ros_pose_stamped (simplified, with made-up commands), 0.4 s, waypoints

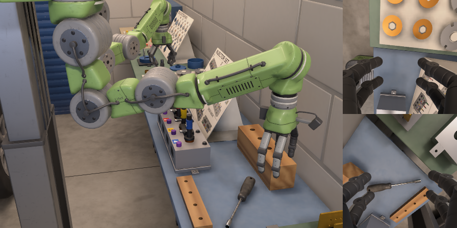R 526 -361 199, 0 0 -100, -71 -70 0, 91, tips 18 -53 146, 18 53 147, -18 53 147, -18 -53 147. L 389 567 199, 0 0 -100, 100 9 0, 55, tips 18 36 147, 18 -36 146, -18 -36 147, -18 37 146. Base. Camera 131 -1096 682, 16 90 -41, 98 -18 -2
right_pose: {position: {x: 0.5265, y: -0.3615, z: 0.1986}, orientation: {x: -0.923, y: 0.384, z: 0.000, w: 0.000}}
right_gripper: {position: 0.0908}
right_thumb: {thumb_x: 0.0180, thumb_y: -0.0533, thumb_z: 0.1464}
right_index: {index_x: 0.0184, index_y: 0.0535, index_z: 0.1468}
right_middle: {middle_x: -0.0184, middle_y: 0.0528, middle_z: 0.1466}
right_ring: {ring_x: -0.0184, ring_y: -0.0529, ring_z: 0.1469}
left_pose: {position: {x: 0.3889, y: 0.5668, z: 0.1986}, orientation: {x: 0.676, y: 0.737, z: 0.000, w: 0.002}}
left_gripper: {position: 0.0554}
left_thumb: {thumb_x: 0.0183, thumb_y: 0.0358, thumb_z: 0.1468}
left_index: {index_x: 0.0184, index_y: -0.0356, index_z: 0.1465}
left_middle: {middle_x: -0.0184, middle_y: -0.0362, middle_z: 0.1467}
left_ring: {ring_x: -0.0184, ring_y: 0.0365, ring_z: 0.1465}
base: {forward: 0.0000, left: 0.0000, turn_left: 0.000}

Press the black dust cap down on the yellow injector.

finished: true
